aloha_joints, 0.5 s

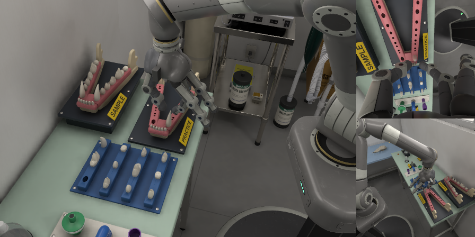R joints -42 33 -76 116 14 76 132, 469 -141 120, -7 4 -100, -91 41 8, 17, tips 0 -21 176, 30 113 166, 0 19 178, -30 116 164. Torso joints 705. Base. Camera 480 554 746, -4 -72 -70, -100 1 5
[-0.733, 0.573, -1.330, 2.028, 0.239, 1.334, 2.297, 0.11, 0.000, -0.021, 0.176, 0.030, 0.113, 0.166, 0.000, 0.019, 0.178, -0.030, 0.116, 0.164, 0.705, 0.000, 0.000, 0.000]

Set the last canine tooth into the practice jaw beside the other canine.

[-0.980, 0.300, -1.412, 2.188, 0.276, 0.861, 2.042, 0.11, 0.000, -0.022, 0.176, 0.030, 0.124, 0.157, 0.000, 0.019, 0.178, -0.030, 0.124, 0.157, 0.705, 0.000, 0.000, 0.000]
